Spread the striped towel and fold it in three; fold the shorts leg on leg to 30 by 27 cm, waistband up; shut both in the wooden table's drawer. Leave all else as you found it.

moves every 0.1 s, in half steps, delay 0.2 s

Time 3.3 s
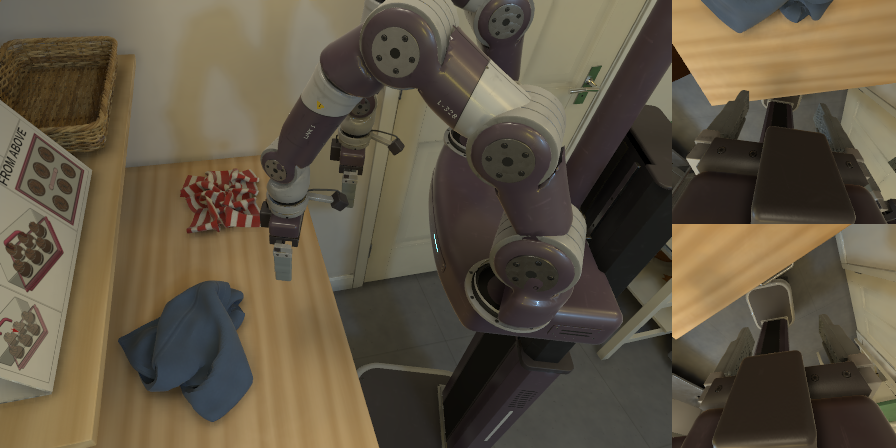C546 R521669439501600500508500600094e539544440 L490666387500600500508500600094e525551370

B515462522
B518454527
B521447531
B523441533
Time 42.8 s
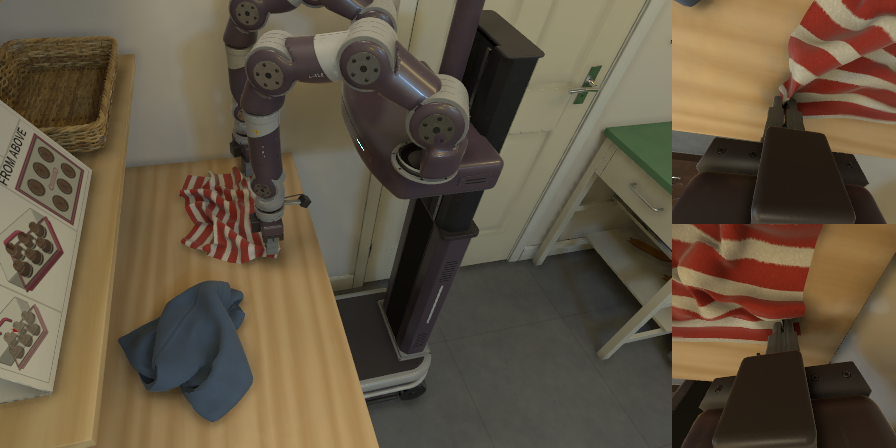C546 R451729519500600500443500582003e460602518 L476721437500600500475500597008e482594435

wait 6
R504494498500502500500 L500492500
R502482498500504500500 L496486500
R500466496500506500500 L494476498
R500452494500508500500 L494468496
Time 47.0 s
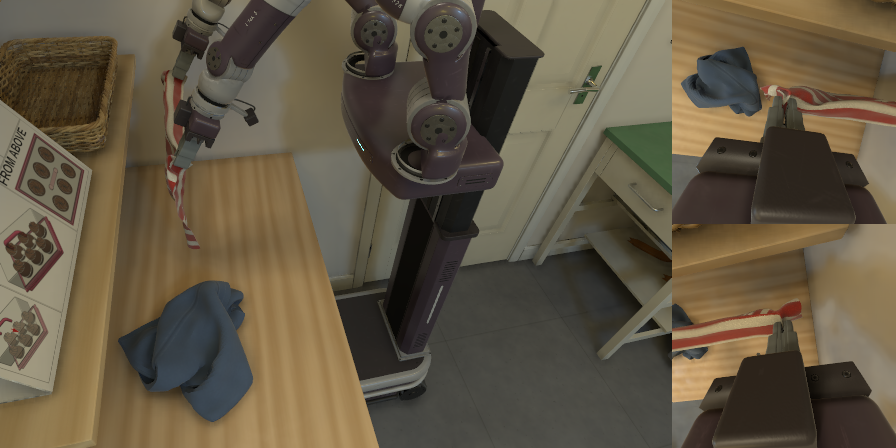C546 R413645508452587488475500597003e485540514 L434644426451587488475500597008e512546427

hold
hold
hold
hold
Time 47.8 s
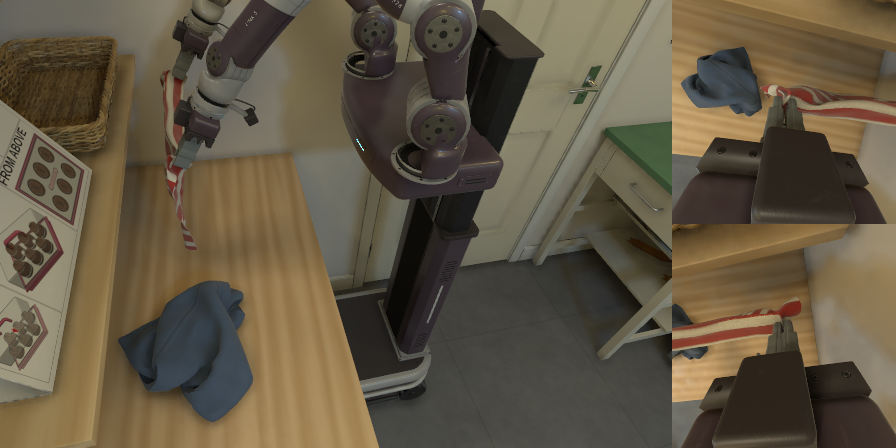C546 R413645508452587488475500597003e485540514 L434644426451587488475500597008e512546427

hold
hold
hold
hold
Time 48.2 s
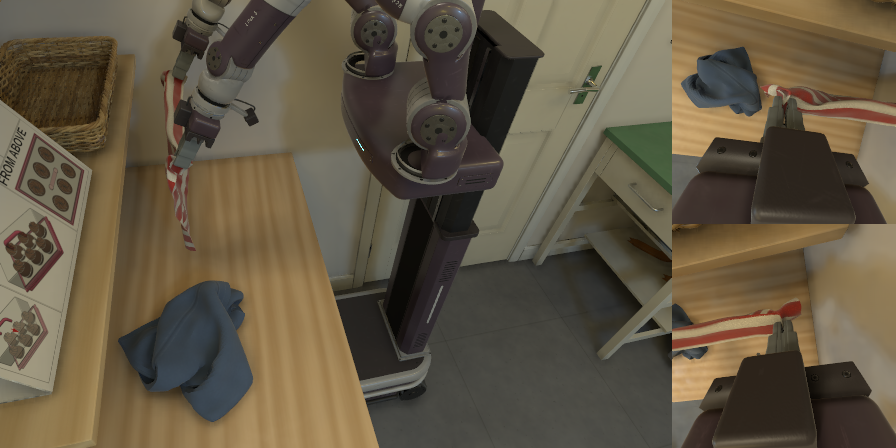C546 R413645508452587488475500597003e485540514 L434644426451587488475500597008e512546427

hold
hold
hold
hold
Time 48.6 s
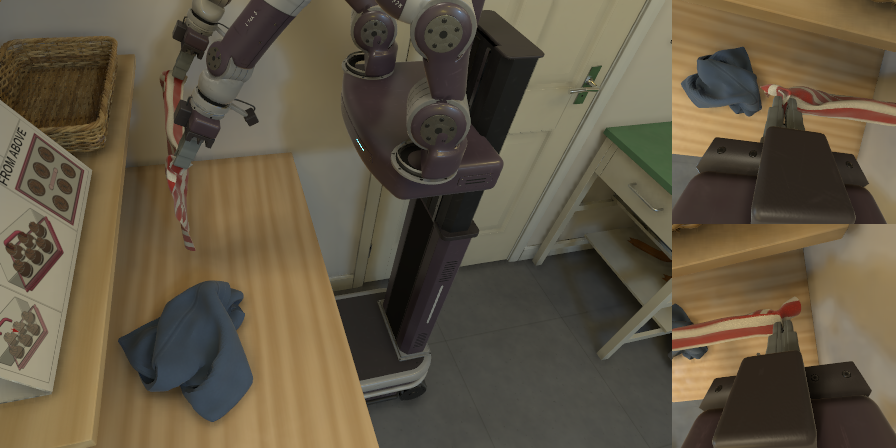C546 R413645508452587488475500597003e485540514 L434644426451587488475500597008e512546427

hold
hold
hold
hold
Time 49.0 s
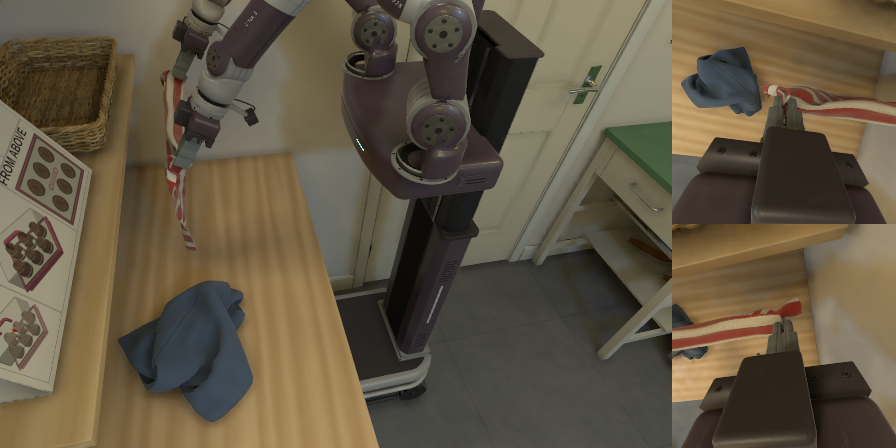C546 R413645508452587488475500597003e485540514 L434644426451587488475500597008e512546427

hold
hold
hold
hold
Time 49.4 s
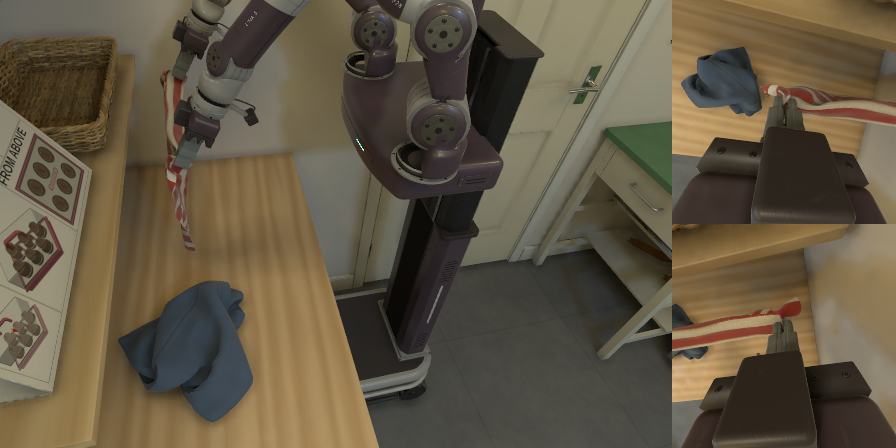C546 R413645508452587488475500597003e485540514 L434644426451587488475500597008e512546427

hold
hold
hold
hold
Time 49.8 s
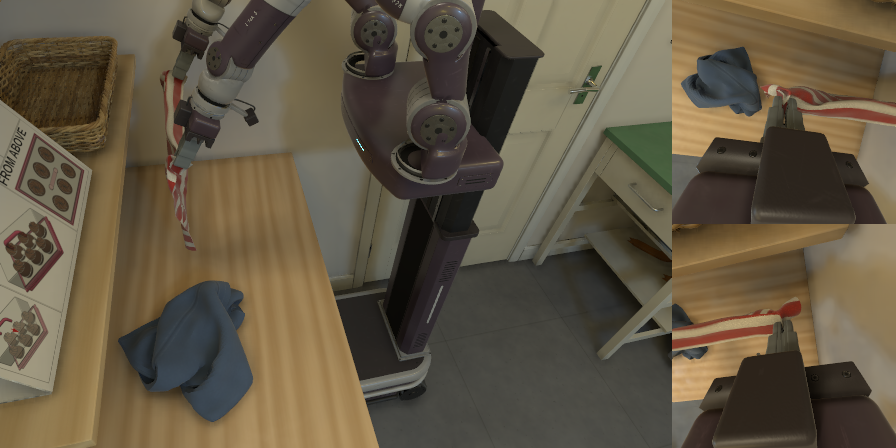C546 R413645508452587488475500597003e485540514 L434644426451587488475500597008e512546427

hold
hold
hold
hold
hold
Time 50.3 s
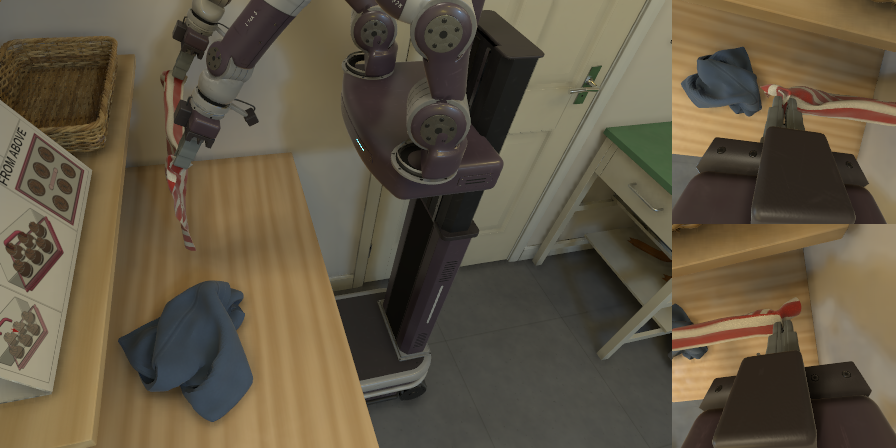C546 R413645508452587488475500597003e485540514 L434644426451587488475500597008e512546427

R494502496 L494504496
R482508494498500502500 L484510492
R470516490 L472516490500498502500
R464520488500500504500 L462522488
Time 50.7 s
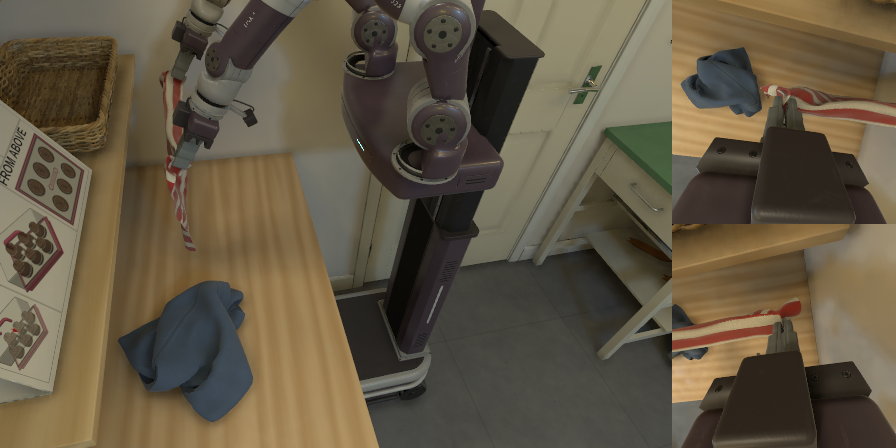C546 R412645508452587488475500597003e484540514 L433645425451587488475500597008e511546427

R462524486500500504500 L462528486498500504500
R462528486500500504500 L464532486
R468530488498500506500 L472534490498500506500
R476532492 L478536492
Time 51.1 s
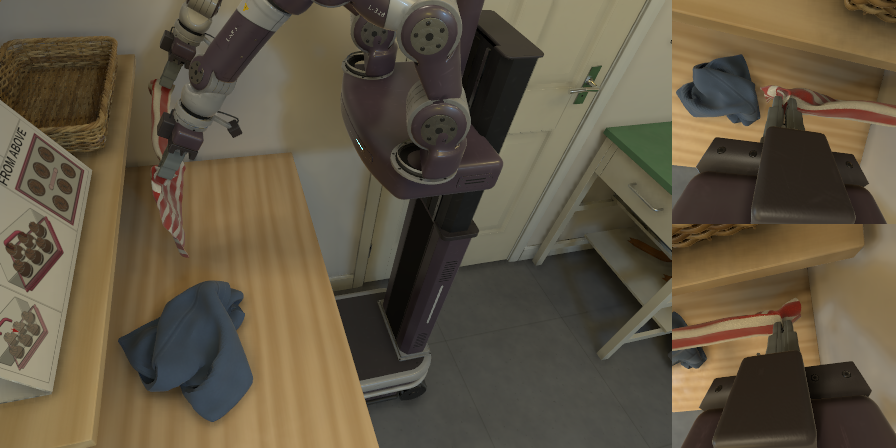C546 R404651506450586487475500597003e478545513 L425651423450586487475500597008e505552426

R484532496498500506500 L486536494498500504500
R492534496 L494536496498500504500
R504538500500502502500 L506538500500500502500
R514540504502502498500 L516542502502500498500
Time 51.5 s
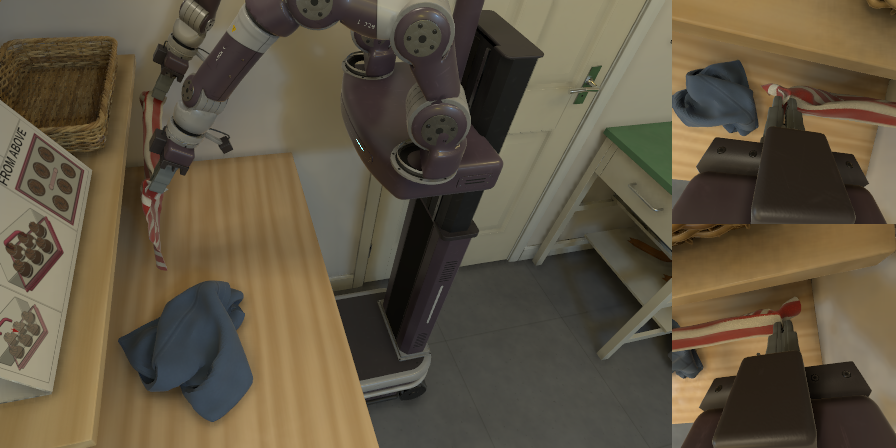C546 R399659504448584486475501597003e471552513 L420659422449585486475501597008e500560426

R524542506502500496500 L526544504502500496500
R530542506502500494500 L532544506502500494500
R534544508502500494500 L534542510502500494500
R534542508502500492500 L536542510502500492500
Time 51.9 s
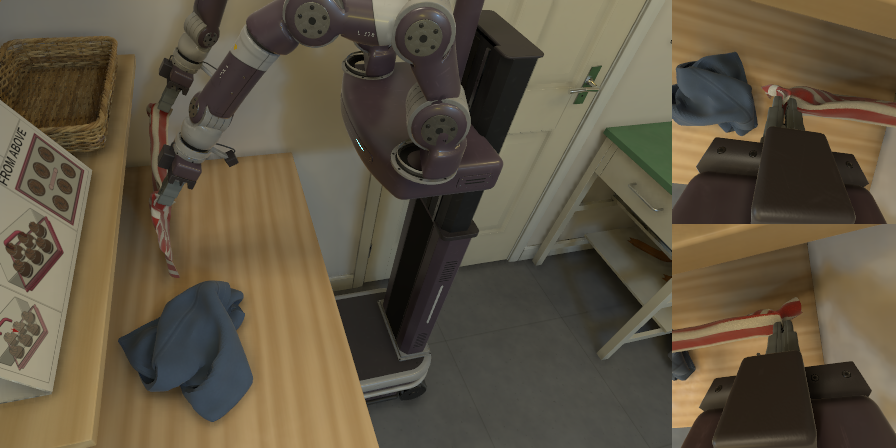C546 R402668505450585487475501597003e467558513 L423668422450586487474500597008e499567426

R538542508502500492500 L538540510502500492500
R542540508504500492500 L542540510502500492500
R546538510504500490500 L544538510504500492500
R546538510502500490500 L546538510504500490500
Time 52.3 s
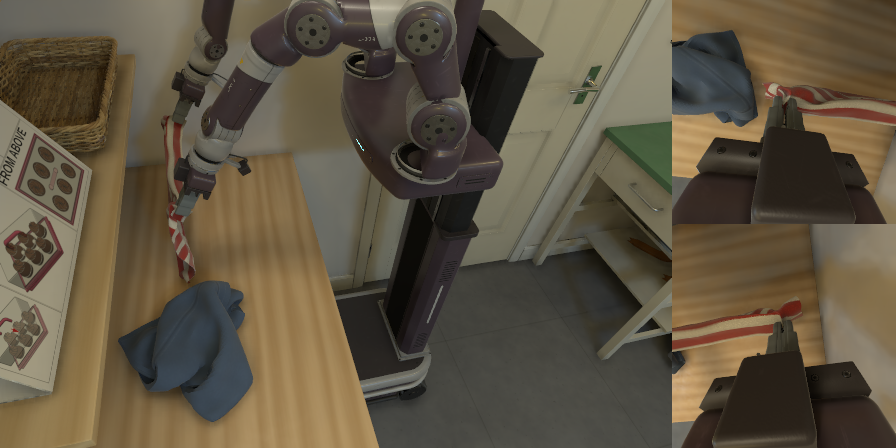C546 R409678507455588488475501597003e464562514 L431677424455589488474500597008e500571427

R548538512502500492500 L550538512502500490500
R550538512504500492500 L550538512502502490500
R548536512504500490500 L548536512504500492500
R550538512502502490500e484524506 L552538512504500490500
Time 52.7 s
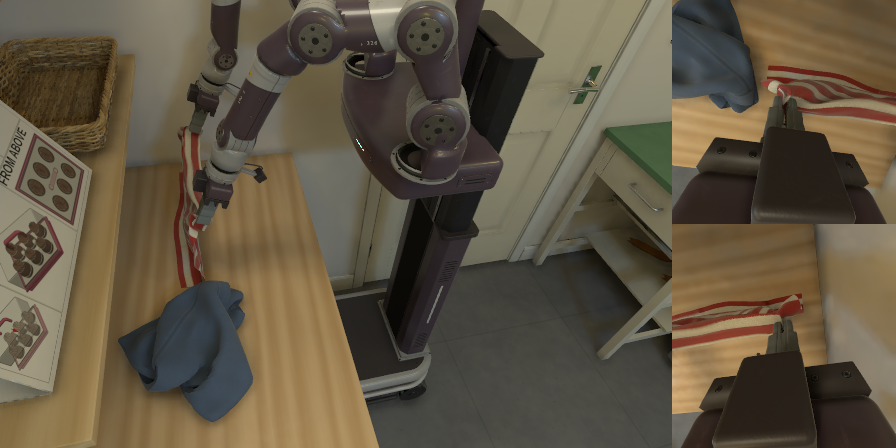C546 R419686509461591489475500597003e462566515 L440686427461592489474501597008e501575428

R548536512502502490500e486524506 L550536512502500490500
R548536512502500490500e486526506 L550536512502500490500
R550534510504500490500e488526506 L548534512504500492500
R550534512504500492500e488526506 L550534512504500492500
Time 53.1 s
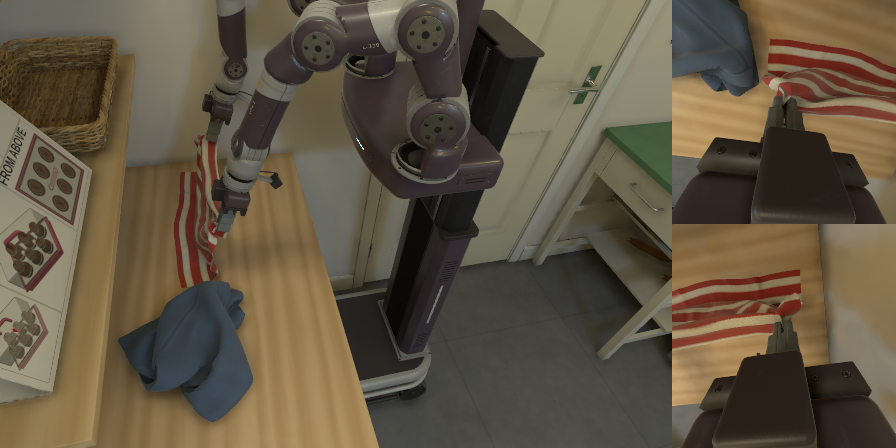C546 R429694512468594491476501597003e459570516 L450694429468594491474500597008e502578429

R552534512504500490500e490528510 L554536512502500490500
R550532512502500490500e490528510 L552534512502500490500
R552534512502500490500e488532510 L552532512504500490500
R550534512504500490500e490534510 L550532514504500490500
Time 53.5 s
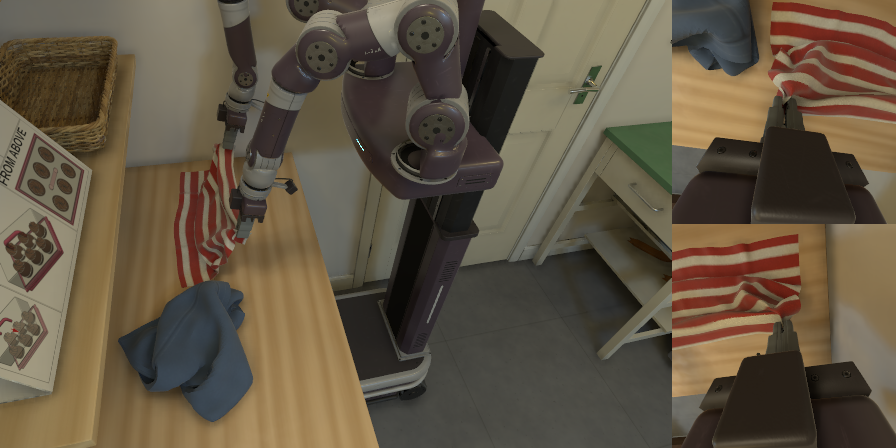C546 R439702514474596493475500597003e457576518 L460702432474596493474501597008e504583430

R550532512504500490500e492534510 L552534512502500490500
R550532512502500490500e492534512 L550532512502500490500
R548530512502500492500 L548530512504500490500
R546530510504500492500 L546530512504500490500
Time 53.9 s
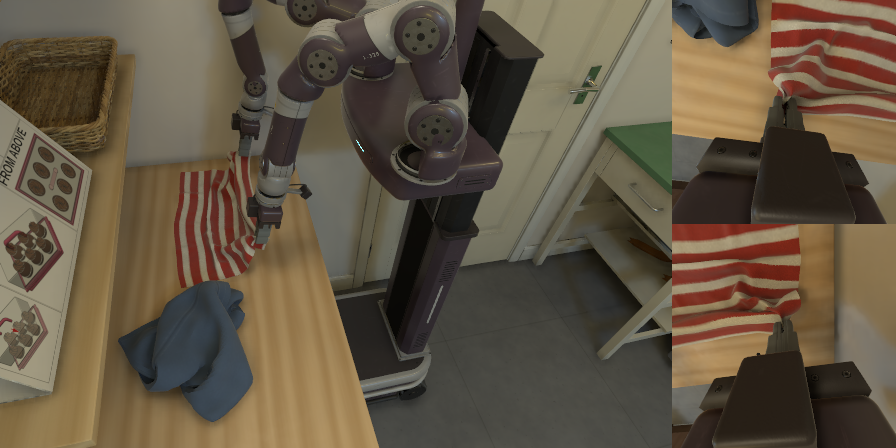C546 R449709517481598495475500597003e455582520 L471709435481598494474501597008e505587432

R544530510504500490500 L544530510504500490500
R542532510504500488500 L544532510504500490500
R542530510504502490500 L542530510504502490500
R542530510504502490500 L540530510504502490500
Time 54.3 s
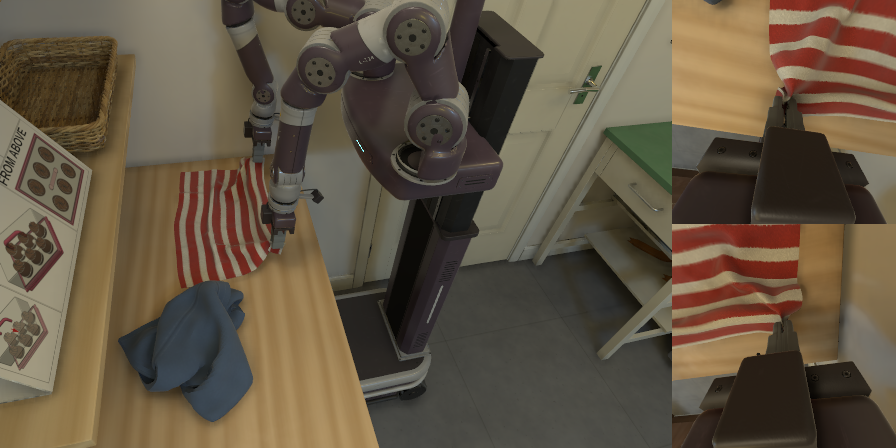C546 R459716519488599497475500597003e453590522 L480716437489599497474500597008e504591434

R538528508502500490500 L540528508504500490500
R536526508502500490500 L538526508502500490500
R536522508504500490500 L534522508502500492500
R532518508 L532518508502500494500
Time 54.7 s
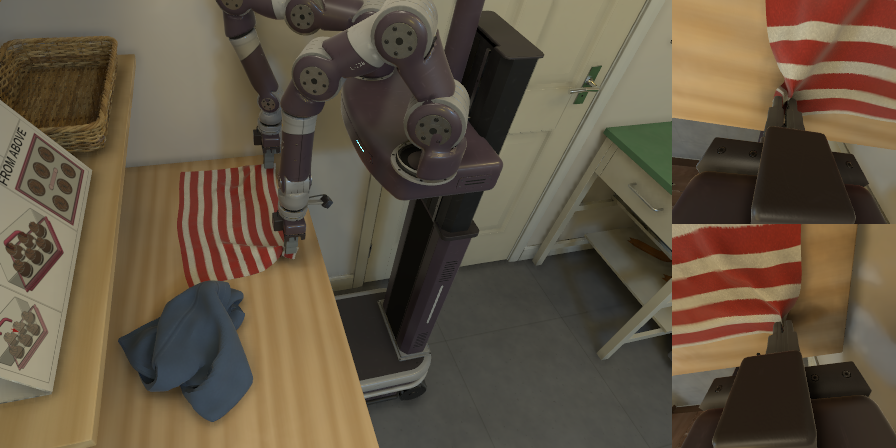C546 R467723521496600498475501597003e452597524 L488723439496600499475500597008e502596436

R526512504 L526512506
R522508504500500498500 L522508504
R516504502 L516506502
R510502500 L512504500
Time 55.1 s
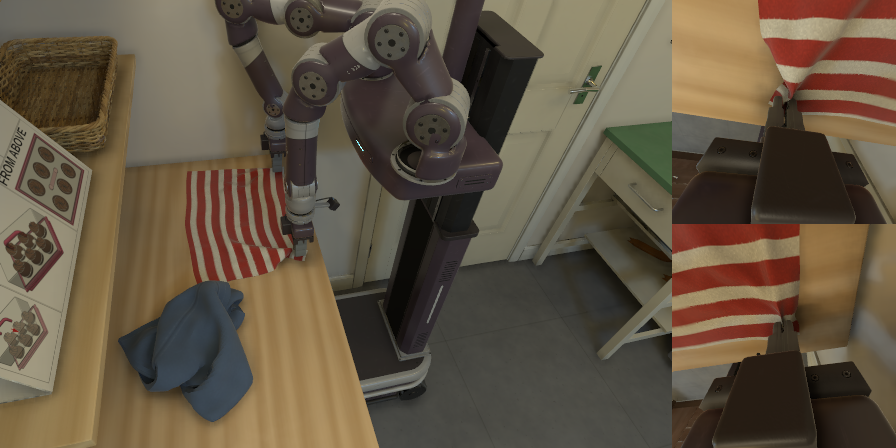C546 R472727523499600500475500597003e452602526 L494726441500600499475500597008e502600438

R506500500 L506500500
hold
hold
hold
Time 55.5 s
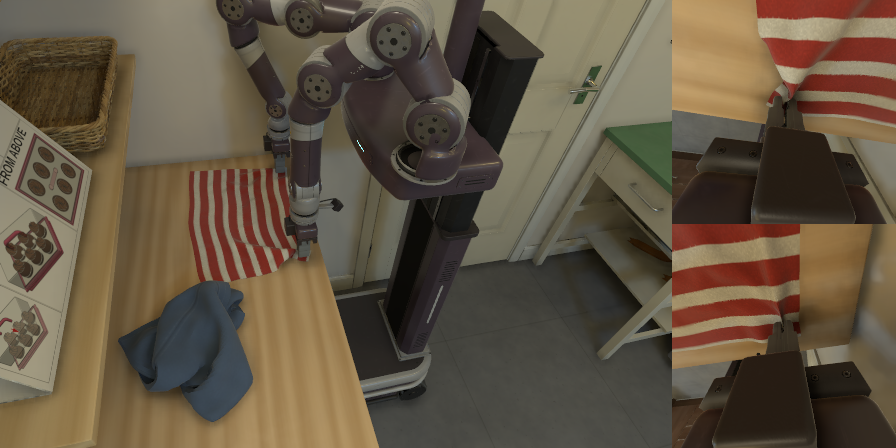C546 R474727523500600500475501597003e452604527 L495727441500600500475500597008e504601438

R502498498500500502509 L504500494500500500505
R502498498500500502520 L504500490500500500512
L504498490
R502498500500500500511 L504498490502500500510
L506500488
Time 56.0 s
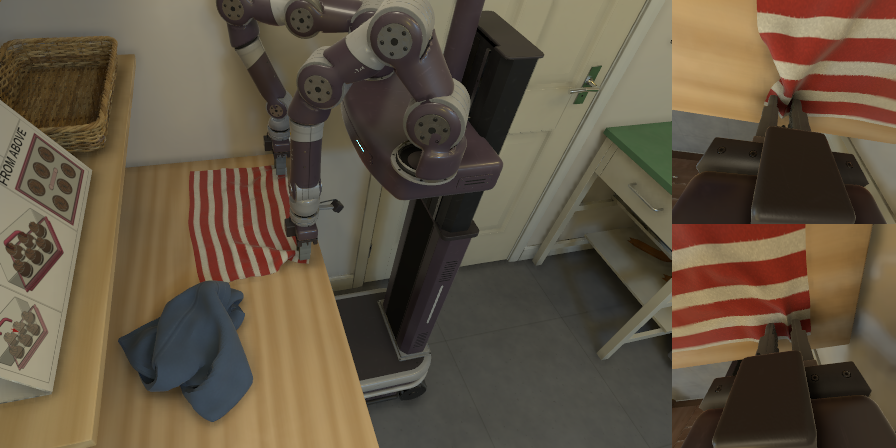C546 R474727523500600499475500597023e452604527 L496727440500600500475500597020e505601437

R502498498502500500511 L506500488500500500510
L504500490
R504496498500500500512 L504498490500500500510
L504498488
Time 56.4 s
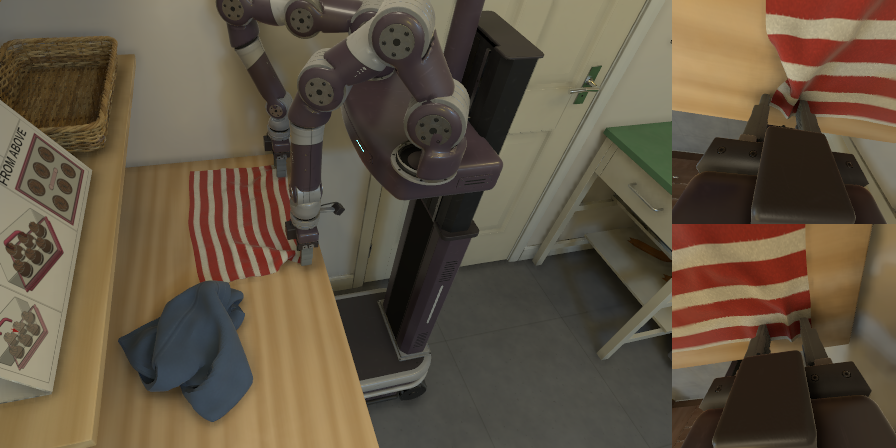C546 R474727523500600500475500597044e452604527 L496727438500600500475500597040e505601435

R502498500 L504500490
L504500494
hold
hold
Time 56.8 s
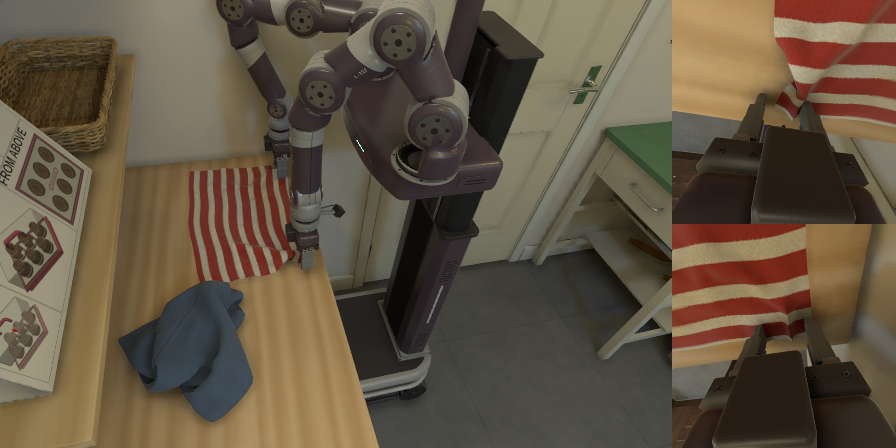C546 R474727523500600500475500597056e452604527 L497727436500600500475500597050e505601434

hold
R502488498 L502488498
R500476496 L500478498
R498464492 L500466498
R498456488502500500503 L498456498500502500504
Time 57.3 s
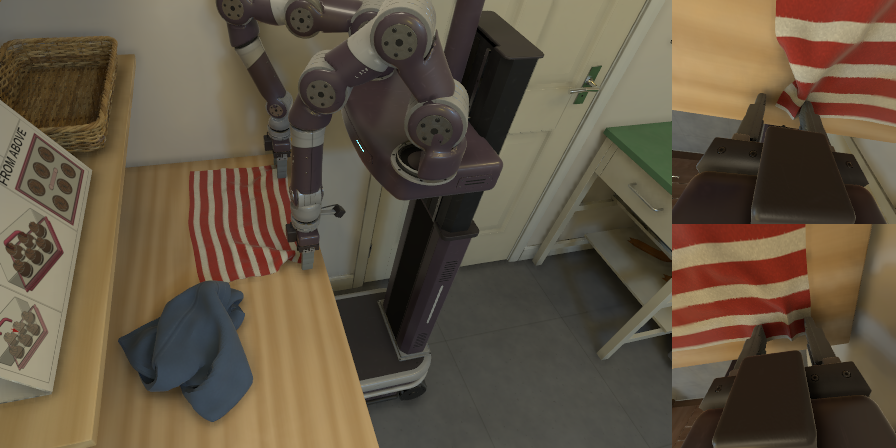C546 R474726523500600500475500597056e452603527 L497727436500600500475500597050e505600433

R500448484 L494448496
R500444478 L488444494498500500505
R500444474 L480444494
R502446470498500500504 L474446492500500500504
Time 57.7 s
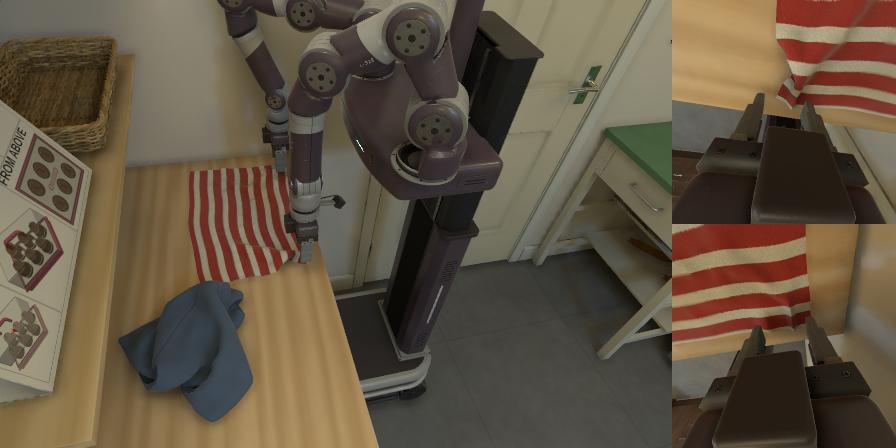C546 R474718521500600501475499597059e452594523 L496718436500600500476500597054e505591433

R504448466 L468448490
R504448464 L462450488500500500503
R504450460 L456452486
R506456458 L454456486
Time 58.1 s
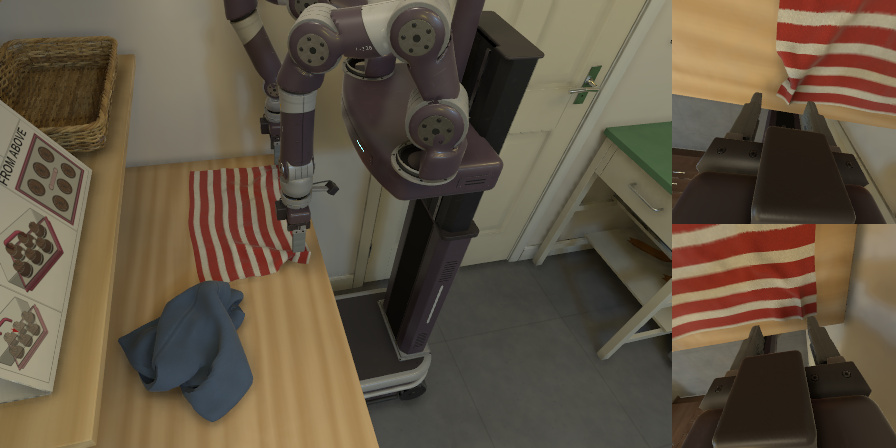C546 R473706515500600500475500597063e454582515 L490706434499600500475500597061e500580432

R506474472 L472472490
R504490490500500500503 L490490496
hold
hold
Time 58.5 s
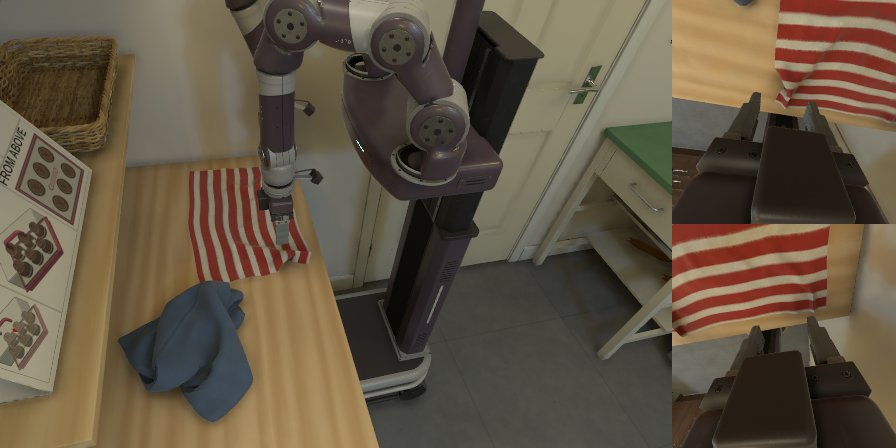C546 R474698508500600501475499597063e458572506 L481698432499600500475500597064e491571430

hold
hold
R502498498
hold
